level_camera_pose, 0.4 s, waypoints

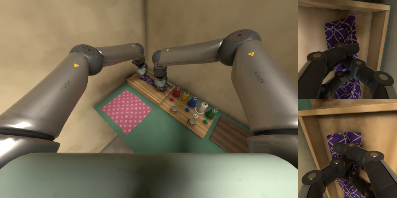R 102 584 511, 17 94 29, -65 33 -69, 0, tips 0 -1 143, 23 -11 142, 0 12 150, -23 -10 141. L -37 586 640, 12 93 35, 66 -34 67, 0, tips 0 2 143, 23 8 142, 0 -12 150, -23 9 142. Base. Head 0 56. Camera 1455, 0 83 56, 100 0 0
R525646378517594529435533431000t500500500i500500500m500500500r500500500 L491647410512593535566466567000t500500500i500500500m500500500r500500500 B500500500 E500500

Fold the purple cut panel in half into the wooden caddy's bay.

R523649375516595527435530430000t500516490m500479491r500499499 L488649408511594533566469568000t500483489i500501500m500521491r500503499
